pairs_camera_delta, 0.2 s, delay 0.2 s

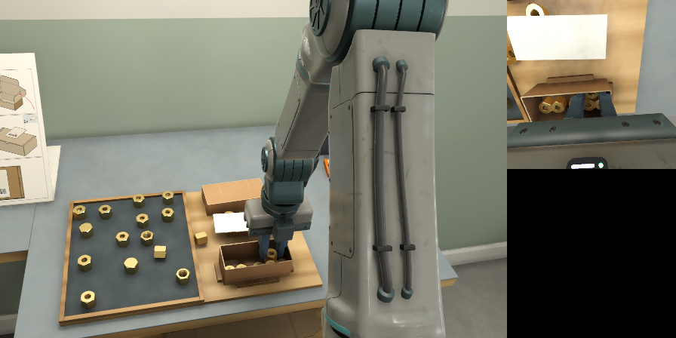R 34 153 858, -9 75 65, 97 -9 23, 21. Base. Camera 1509, 9 -76 -65

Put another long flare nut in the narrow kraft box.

position x=+0 y=+0 z=+0 grip=+15 | base forward=+0 left=+0 turn_left=+0.0
